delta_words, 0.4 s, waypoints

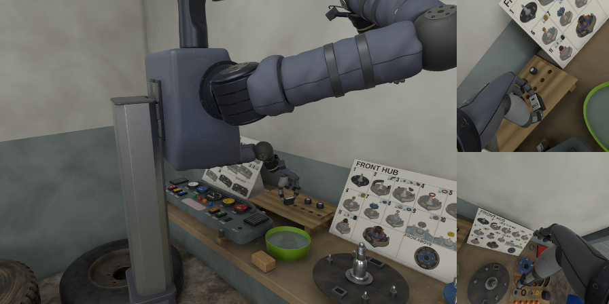R 386 54 862, 0 100 0, 91 0 41, 96, tips 15 -12 123, 21 106 124, 4 106 125, -13 107 122, -28 104 102. L 222 511 1165, 0 100 0, -92 0 -38, 22, tips 15 -21 124, 15 -72 125, 6 -45 63, -10 -43 56, -22 -42 51. Base. Camera 1492, -1 27 96, 100 3 0

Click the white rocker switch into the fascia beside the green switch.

R right 1 L left 45 down 1 near 8 cw 31 close 15t502478494i502521494m500500500r500499500l501501500 B500500500
